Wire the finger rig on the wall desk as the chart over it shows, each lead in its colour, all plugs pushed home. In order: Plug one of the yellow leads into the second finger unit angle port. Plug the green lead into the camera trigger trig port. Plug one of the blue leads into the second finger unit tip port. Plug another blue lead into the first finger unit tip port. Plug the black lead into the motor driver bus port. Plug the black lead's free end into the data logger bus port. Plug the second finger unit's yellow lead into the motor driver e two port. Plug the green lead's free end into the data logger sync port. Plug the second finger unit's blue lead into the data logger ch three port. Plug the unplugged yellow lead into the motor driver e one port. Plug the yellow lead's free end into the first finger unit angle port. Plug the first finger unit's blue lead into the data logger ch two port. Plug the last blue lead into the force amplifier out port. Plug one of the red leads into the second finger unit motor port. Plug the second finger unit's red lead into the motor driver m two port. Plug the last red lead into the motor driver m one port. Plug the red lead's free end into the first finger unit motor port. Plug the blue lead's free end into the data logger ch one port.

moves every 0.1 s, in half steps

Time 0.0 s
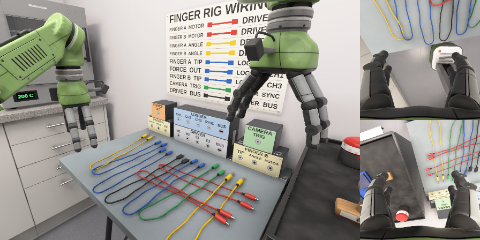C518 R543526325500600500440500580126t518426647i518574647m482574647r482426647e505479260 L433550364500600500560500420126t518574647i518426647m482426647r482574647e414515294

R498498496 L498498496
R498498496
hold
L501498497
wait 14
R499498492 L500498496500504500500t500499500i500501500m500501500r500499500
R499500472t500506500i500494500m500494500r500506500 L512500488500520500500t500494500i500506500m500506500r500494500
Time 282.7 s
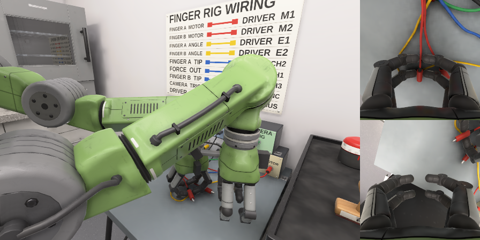C518 R530571322500600500514500599020t518482630i518518631m482518631r482482631e466528283 L509590358495599514594500533003t518510631i518492631m482486631r482514631e435521346

Lt500496500i500505500
Lt500496500i500505500
Lt500495499i500506499
Lt500499499i500502499
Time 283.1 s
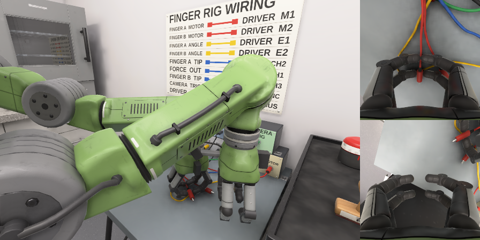C518 R529571322500600500514500599020t518482630i518518631m482518631r482482631e466528283 L509590358495599514594500533000t518508632i518493632m482486631r482514631e435522346

Lt500492494i500512492m500511495r500488494
Lt500486488i500522483m500521487r500478486
Lt500481484i500528476m500526481r500473480
Lt500482486i500526478
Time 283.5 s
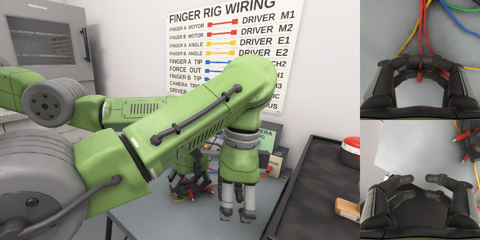C518 R530571322500600500514500599020t518482630i518518631m482518631r482482631e466528283 L509590358495599514594500533000t518507630i518496630m482489629r482511629e435522346

Lr500475482
Li500524480
hold
hold
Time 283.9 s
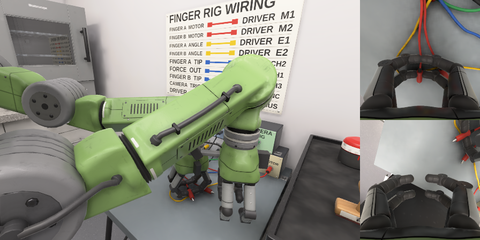C518 R530571322500600500514500599020t518482630i518518631m482518631r482482631e466528283 L509590358495599514594500533000t518506629i518496629m482489629r482511629e435522346

hold
hold
hold
hold
L497478503496500498500
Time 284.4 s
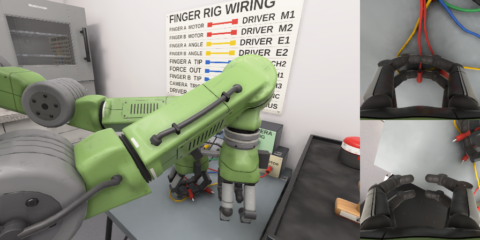C518 R530571322500600500514500599020t518482630i518518631m482518631r482482631e466528283 L509590358495599514594500533000t518506629i518496629m482489629r482511629e435522346

L497460505490496495500
L488450520488482495500
L475452542488464495500
L466456574488438495500
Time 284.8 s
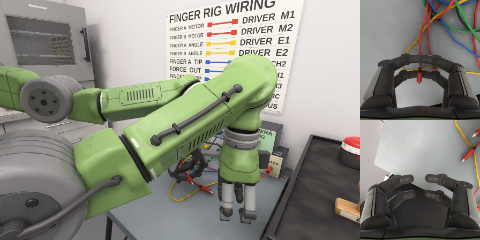C518 R530571322500600500514500599020t518482630i518518631m482518631r482482631e466528283 L506580363498600505587499549000t518506629i518496629m482489629r482511629e431520349

L457462594489418493500
L453466605493406495500
L452468607499402498500
L455470607500402500500
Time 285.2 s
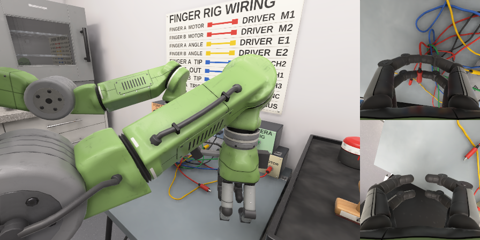C518 R529571322500600500514500599020t518482630i518518631m482518631r482482631e466528283 L497573384501600500539500592000t518506629i518496629m482489629r482511629e425521357

L458472604501402502500
L460470605501404502500
L462472603501404502500
L465482604500404500500
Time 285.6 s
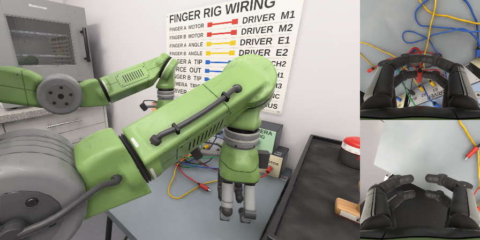C518 R529571322500600500514500599020t518482630i518518631m482518631r482482631e466528283 L489568406500600500471500596000t518506629i518496629m482489629r482511629e424521365

L468502598500408500500
L475542585501424502500
L486578567501442502500
L501580554501464502500
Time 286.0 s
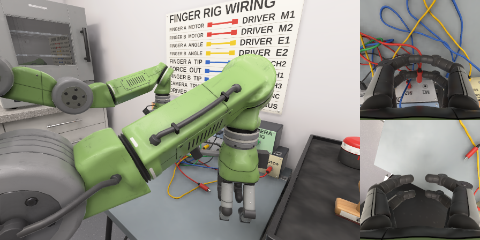C518 R529571322500600500514500599020t518482630i518518631m482518631r482482631e466528283 L485578422499600499428500570000t518506629i518496629m482489629r482511629e425523374

L517560551502478499500
L528538545
L531524537503498497500
L521508522
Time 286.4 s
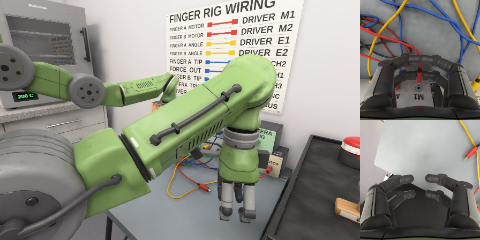C518 R529571322500600500514500599020t518482630i518518631m482518631r482482631e466528282 L490586431499600499424500565000t518506629i518496629m482489629r482511629e431521381

hold
hold
hold
hold
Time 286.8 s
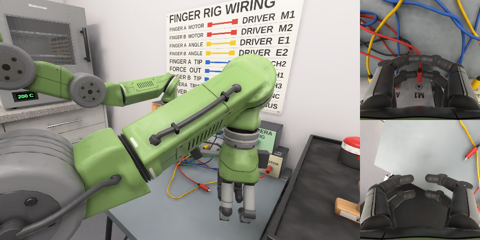C518 R529571322500600500514500599020t518482630i518518631m482518631r482482631e466528282 L491586432500600500424500565000t518506629i518496629m482489629r482511629e432521382

L499500498
L502502499
hold
hold
